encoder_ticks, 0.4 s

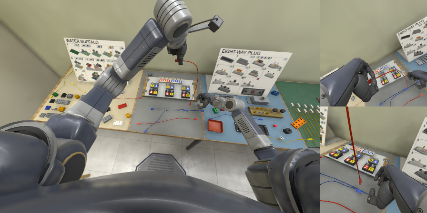R joints 76 41 -94 86 65 -44 9, 504 -203 93, -4 48 -87, 100 7 -1, 12, tips 17 28 106, 18 66 108, 6 43 75, -10 40 66, -21 39 60. L joints -1 73 -45 92 32 -110 61, 508 -46 413, 0 -17 -99, -100 0 0, 0, tips 18 -36 107, 19 -52 108, 7 -45 63, -10 -43 56, -22 -42 51. Torso joints 650. Base. Camera 100 5 731, 49 5 -87, 9 -100 0
2911,2519,982,3024,2788,1550,2151,12,17,28,106,18,66,108,6,43,75,-10,40,66,-21,39,60,2036,2876,1532,3096,2410,796,2742,0,18,-36,107,19,-52,108,7,-45,63,-10,-43,56,-22,-42,51,650,0,0,2048

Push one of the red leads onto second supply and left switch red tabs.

2875,2485,971,3046,2694,1560,2236,13,17,27,106,18,66,108,7,44,74,-10,41,66,-21,39,60,2036,2875,1532,3096,2409,796,2742,1,18,-41,105,20,-45,104,7,-44,63,-10,-43,56,-21,-41,52,650,0,0,2048
